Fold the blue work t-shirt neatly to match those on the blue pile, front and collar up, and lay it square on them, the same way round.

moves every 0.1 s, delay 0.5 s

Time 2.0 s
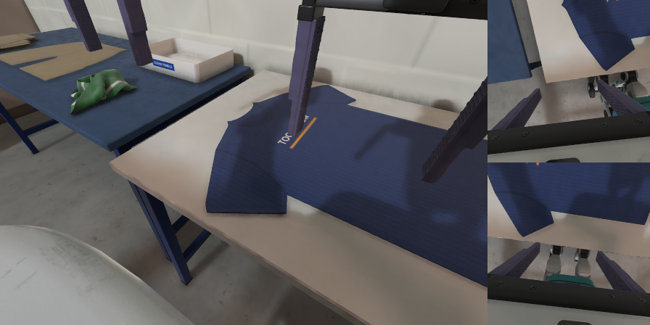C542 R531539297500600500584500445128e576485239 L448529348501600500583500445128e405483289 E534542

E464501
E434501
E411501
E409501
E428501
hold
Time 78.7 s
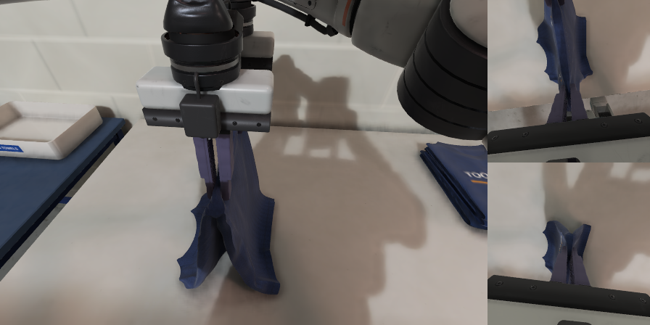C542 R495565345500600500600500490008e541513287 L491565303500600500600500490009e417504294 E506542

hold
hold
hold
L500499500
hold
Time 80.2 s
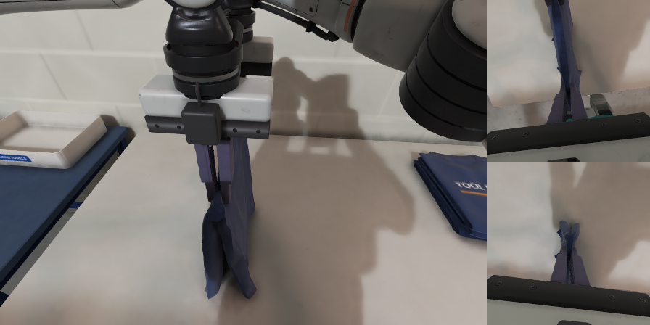C542 R495567345500600500600500490008e542513288 L491567303500600500600500490009e417504294 E506542

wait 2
R501498499 L500498499
R501496498 L500496498
R502494498 L501494498
R502494498500499499500 L502494498
R502493497 L502493497
R502491497500500500500 L502491497
R503489496 L503489496
R504488495500501501500 L503488496500501501500
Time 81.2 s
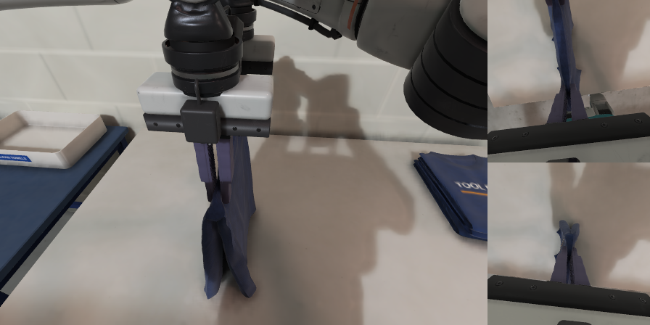C542 R496566345500600500600500490008e543513288 L491566302500600500600500490009e417504294 E506542

R506486495501504502500 L500487496500504502500
R509486495501508502500 L497486496500508503500
R511485494500510503500 L496485496501510504500
R511485493500512504500 L495485497501511504500
R513488494501513505500 L495488499501513505500
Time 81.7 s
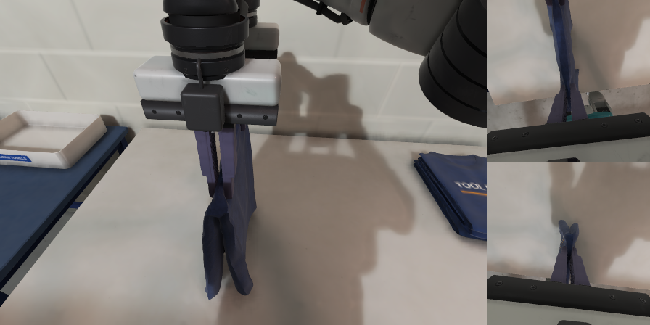C542 R497561343500600500600500490008e544510287 L493561301500600500600500490009e418502294 E506542

R513493495502514505500 L494493502501514505500
R514496496502514505500 L494496504502515505500e503496498
R514496496502515505500 L493497505502516506500e502491495
R514496495502516505500 L493496505503516506500e502487492
R514496494502516505500 L494496506503516505500e500486490
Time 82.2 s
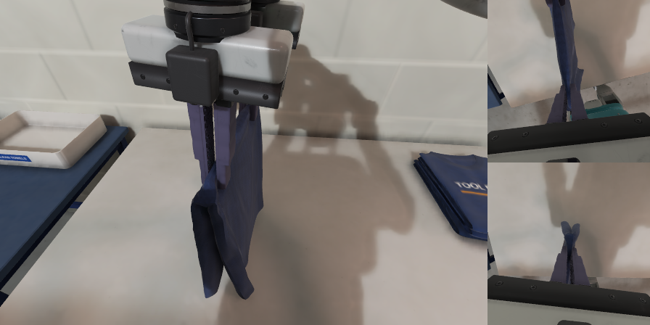C542 R502553340495600502596506473008e556504287 L491553299494600502596506473009e421498292 E506542

R514497493503517505500 L494496508504517505500e499488490
R514496493504517505500 L494496509504518505500e499493494
R514496492504517505500 L495496509504518505500e498498498
R513496491504518504500 L496496510505518505500e497494495
R513496491504518504500 L497497511505518504500e496491491
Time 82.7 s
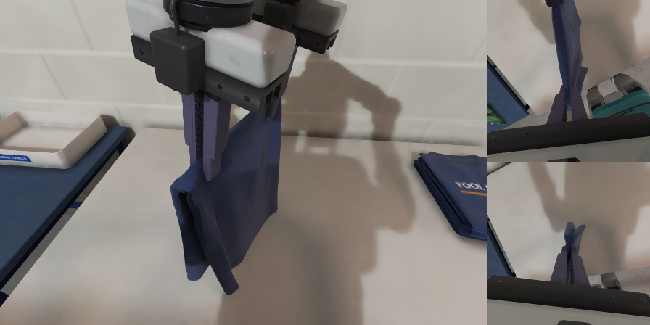C542 R510551337486599509583516447008e573501284 L487551301486599509583517447009e423495291 E506542

R513495491505517504500 L497496511505518504500e495494494
R512496490505517503500 L498496512505517503500e494500498
R511496490505517503500 L500496512505517503500
R511496490505517503500e511489482 L501496512506517503500
R511496490505517502500 L502495512506517502500
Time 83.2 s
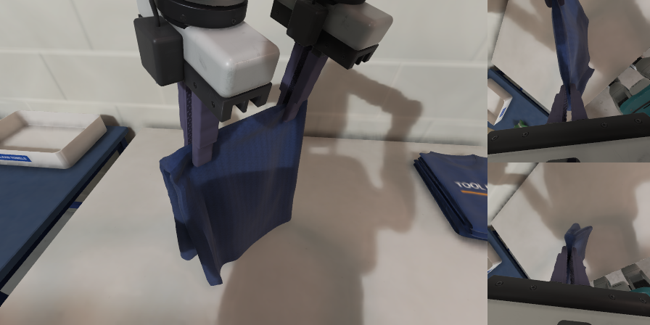C542 R518549333483596523560528425008e589498276 L485549307482596522559529425009e422490287 E506542

R510495489505516501500 L503496511505516502500
R509495490505515501500 L503496512505515501500
R508496490504514501500 L504496511505514501500
R507497491504513501500 L505496509505513501500
R506497492504512500500 L505497508505512500500
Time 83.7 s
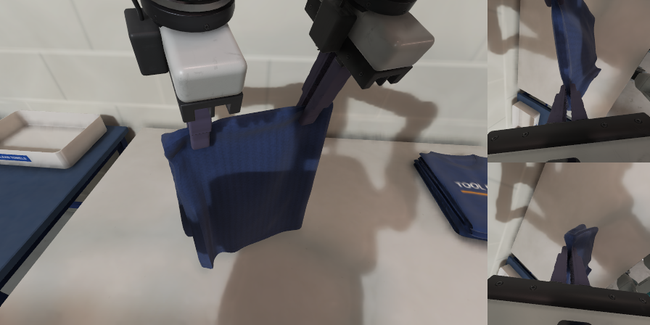C542 R524547327487592538531540414008e598493267 L484547313487592537530540413009e419490285 E506542

R506497493503510500500 L505497507504510500500
R504497494502508500500 L504497506503508500500
R504497495502506500500 L504498505502507500500
R503498496502505500500 L503498503502505500500
R503498497502505500500 L503498502502504500500
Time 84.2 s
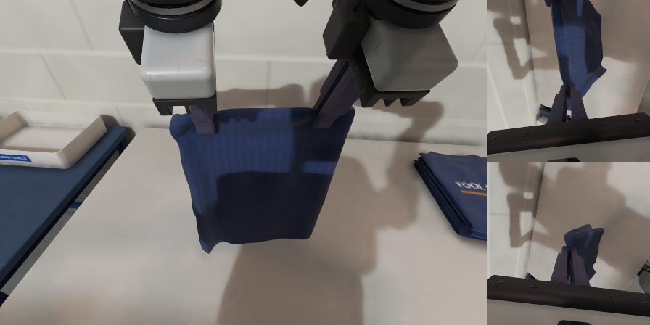C542 R529545322497588548506548413007e600487260 L487545319496588548505548413009e415492286 E506542

R502499497501504499500 L502498502501504500500
R501499498 L501499502501503500500e499498498
R501499499500501500500
hold
hold
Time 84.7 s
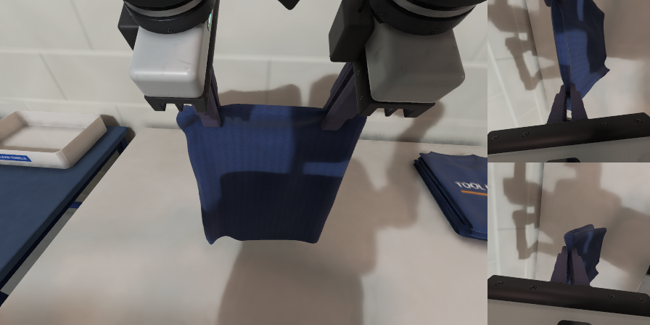C542 R531543319503585552494552415007e599484257 L489543322503585552494552415009e412494286 E506542

L500500500
hold
hold
R500500500
hold
